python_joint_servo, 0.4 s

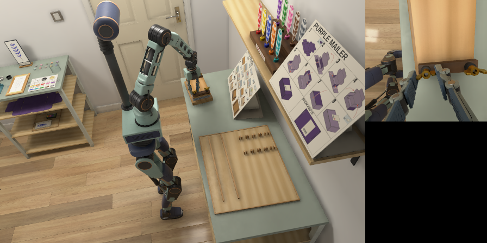R joints -31 28 11 117 -10 36 124, 353 276 114, 0 -1 -100, 97 26 0, 36. Torso joints 424. Base. Camera 211 -1180 1399, 1 68 -73, 98 -15 -12
arm.servo_j([-0.545, 0.494, 0.195, 2.047, -0.166, 0.622, 2.160])
arm.gripper.move(0.036)
torso.move(0.424)
base.move(0.000, 0.000, 0.000)

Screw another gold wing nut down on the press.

arm.servo_j([-0.779, 0.485, -0.079, 2.054, 0.055, 0.608, 2.845])
arm.gripper.move(0.027)
